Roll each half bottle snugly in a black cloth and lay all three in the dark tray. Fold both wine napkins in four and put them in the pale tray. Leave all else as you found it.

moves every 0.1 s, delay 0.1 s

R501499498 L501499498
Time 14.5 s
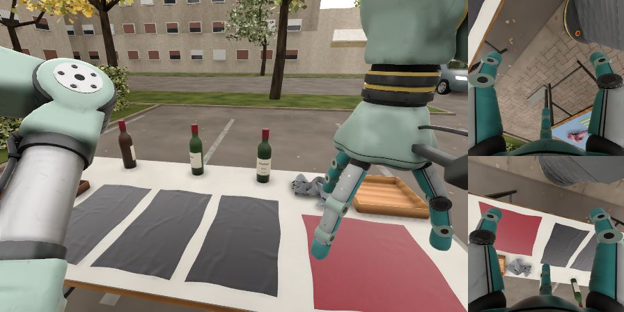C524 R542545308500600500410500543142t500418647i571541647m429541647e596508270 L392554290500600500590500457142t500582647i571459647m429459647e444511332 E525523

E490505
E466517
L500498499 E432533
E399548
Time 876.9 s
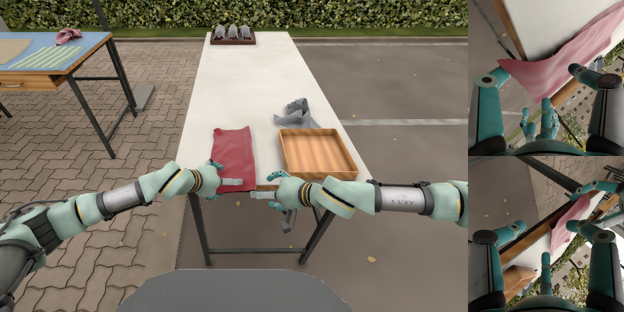C545 R526637350447567552452426547073t500455647i539522647m461522647e620576295 L494640364552567553462463585080t500547646i542475647m458476647e402601299 E500545

L498497496i497502500m503502500
L498497496t500495500i496503500m504502500
Lt500495500i496502500m504502500
L498497497t500495500i496503500m504502500
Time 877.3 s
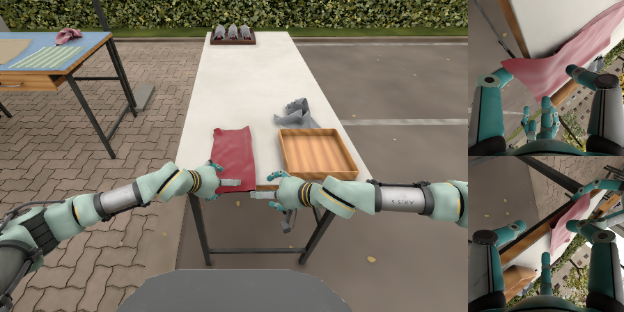C545 R526637350447567552452426547073t500455647i539522647m461522647e620576295 L494640363552567553462463585070t500543646i537479647m463479646e401601298 E500545

L498497497t500495500i495502500m504502500
L498497497t500499500i497501500m502501500
L498497497t500495499i493504498m507504499
L497497498t500495500i496503500m504503500
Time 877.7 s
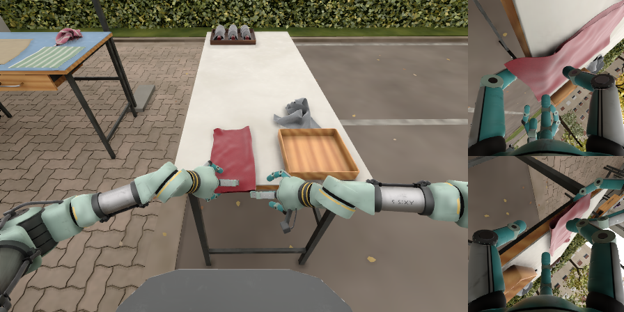C545 R526637350447567552452426547073t500455647i539522647m461522647e620576295 L493639362552567553462463585060t500538646i533481646m467481646e400600298 E500545

L497497498i496503500m504502500
L497497497t500496501i497502501m503502501
L498497497t500496500i496502500m504502500
L498497497t500496500m504502500
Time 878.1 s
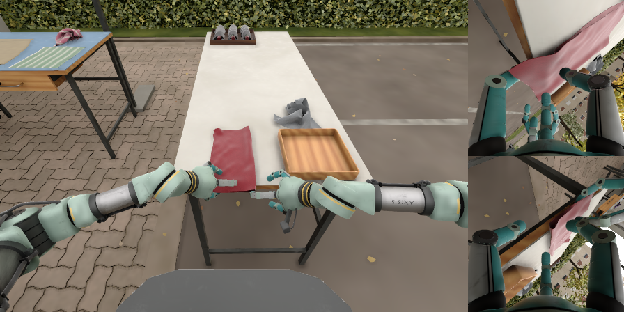C545 R526637350447567552452426547073t500455647i539522647m461522647e620576295 L492639362552567553462463585048t500532647i528484647m472484647e399600298 E500545

Lt500496499i495503499m504503499
Lt500498500i499501500m501501500
Lt500496499i495503499m505503499
Lt500500501i501499501m500500501
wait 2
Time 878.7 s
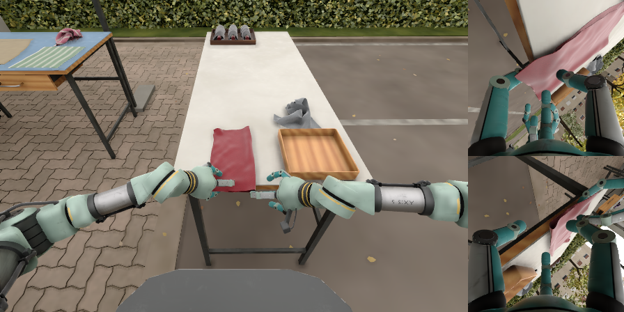C545 R526637350447567552452426547073t500455647i539522647m461522647e620576295 L492638362552567553462463585042t500529647i525485647m475486647e399600298 E500545

Lt500501500m499499500
Lt500498499i499501499m502501499
Lt500498500i498501500m501501500
L500498498499499500500t500496500i496502500m503502500
L499498497t500497499i496503499m504502499
L499498497t500497500i497502500m503501500
L498499497t500498499i497502499m503501499
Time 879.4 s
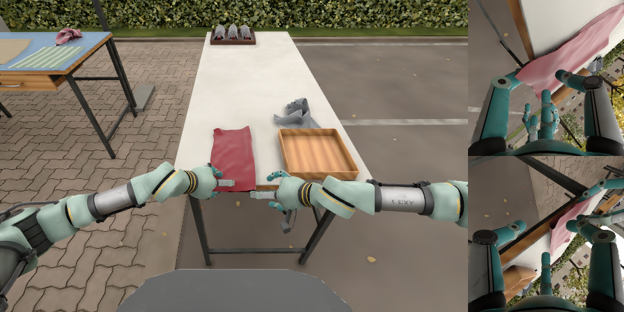C545 R526637350447567552452426547073t500455647i539522647m461522647e620576295 L492638361552567553461463585034t500525646i522487646m478488646e399600298 E500545

L498499497t500494498i493504497m507504497
L498499498t500496500i496502500m503502500
L498499498
L498499498t500499502i499500502m500501502
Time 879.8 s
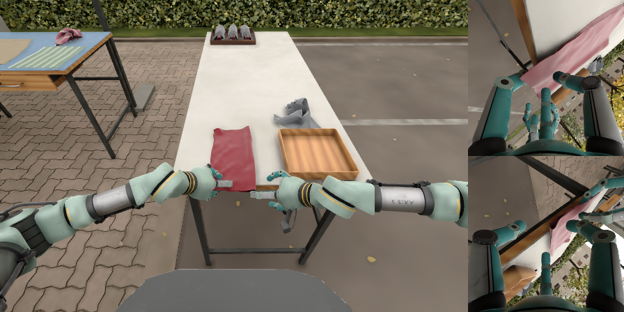C545 R526637350447567552452426547073t500455647i539522647m461522647e620576295 L491638361552567553461463585024t500520645i517490645m483490645e398600297 E500545

L498499497t500497501i497502501m502502501
L498499497t500496500i496502500m504502500
L498499497t500495500i495503500m504502500
L498498498t500495500m505502500
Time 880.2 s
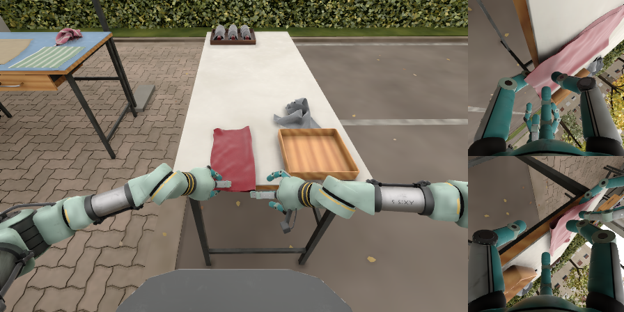C545 R526637350447567552452426547073t500455647i539522647m461522647e620576295 L491638360552567553461463585018t500517647i514492647m485491647e398600296 E500545

L498498498t500498499i497502499m503501499
L498498498t500494497i492505496m508505496
L498499498t500495500i496503500m504503500
L498499497t500497501m502501501
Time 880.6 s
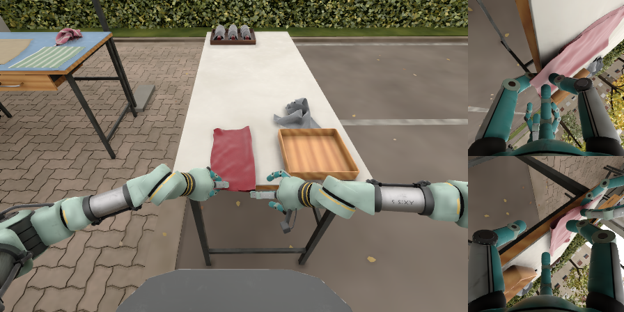C545 R526637350447567552452426547073t500455647i539522647m461522647e620576295 L490638360552567553461463585006t500512645i509495645m491495645e397600296 E500545

Lt500498502i498501502m501500502
Lt500496500i496502500m504501500
Lt500495500i495503500m504502500
Lt500494499i494504499m505503500
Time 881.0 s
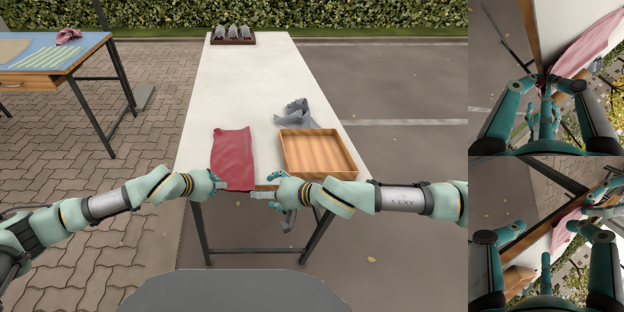C545 R526637350447567552452426547073t500455647i539522647m461522647e620576295 L490638359552567553461463585003t500509647i508495648m492495647e397600296 E500545

Lt500493499i497502498m506503499
Lt500497499m507504499
Lt500495498i494504497m505502498
Lt500490495i486509493m511506493
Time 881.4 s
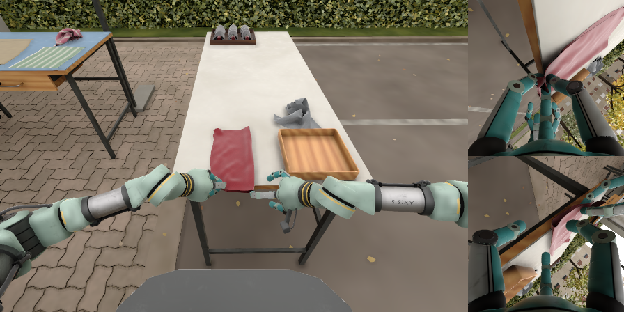C545 R526637350447567552452426547073t500455647i539522647m461522647e620576295 L490638359552567553461463585001t500508648i509495649m494496649e397600296 E500545

Lt500485492i480512488m516509488
Lt500483490i477513485m520511486
hold
Li477513485
Rt500504500i496498500m503498500
R499501500i495498499m504498499
R498504500t500503500i497499500m503499500
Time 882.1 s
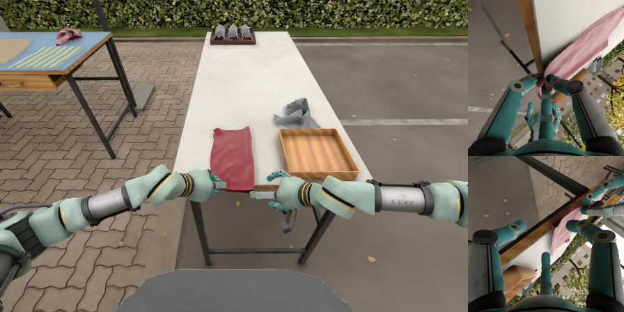C545 R526637350447567552452426547070t500457647i538521647m462521647e620577295 L490638359552567553461463585000t500508648i509495649m494498648e397600296 E500545

R495505503t500504499i496498499m505497499
R492504505t500501500i500500501m501500500
R488502508
R486502510i501500500
